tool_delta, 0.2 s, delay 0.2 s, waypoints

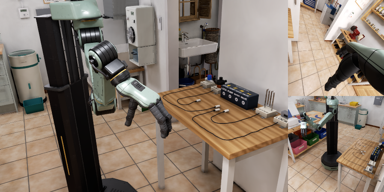R -12 417 743, 0 100 0, 91 0 -41, 115, tips 19 -13 148, 27 125 149, 5 126 150, -16 126 145. Base. Camera 753, -2 39 92, 100 5 0

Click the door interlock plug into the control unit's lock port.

R500500500 B532503622
